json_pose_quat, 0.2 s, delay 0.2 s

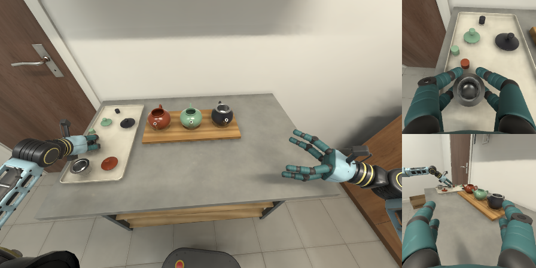R 407 -235 165, 39 92 -8, 92 -38 8, 112, tips 19 -66 131, 19 66 131, -19 66 131, -19 -66 131. L 480 497 45, 71 16 -68, 22 -98 0, 21, tips 19 19 130, 19 -18 129, -19 -25 131, -19 25 131. Base. Camera 130 8 530, 67 6 -74, 9 -100 0
{"right": {"position": [0.407, -0.235, 0.165], "rotation": [0.353, -0.597, -0.428, -0.579], "gripper": 0.112, "thumb": [0.019, -0.066, 0.131], "index": [0.019, 0.066, 0.131], "middle": [-0.019, 0.066, 0.131], "ring": [-0.019, -0.066, 0.131]}, "left": {"position": [0.480, 0.497, 0.045], "rotation": [0.044, -0.911, -0.101, -0.397], "gripper": 0.021, "thumb": [0.019, 0.019, 0.130], "index": [0.019, -0.018, 0.129], "middle": [-0.019, -0.025, 0.131], "ring": [-0.019, 0.025, 0.131]}, "base": [0.000, 0.000, 0.000]}

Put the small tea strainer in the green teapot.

{"right": {"rotation": [0.352, -0.597, -0.429, -0.580]}, "left": {"position": [0.483, 0.488, 0.071], "rotation": [0.042, -0.912, -0.097, -0.396], "gripper": 0.029, "thumb": [0.019, 0.023, 0.131], "index": [0.019, -0.023, 0.131], "middle": [-0.019, -0.023, 0.131], "ring": [-0.019, 0.023, 0.131]}}
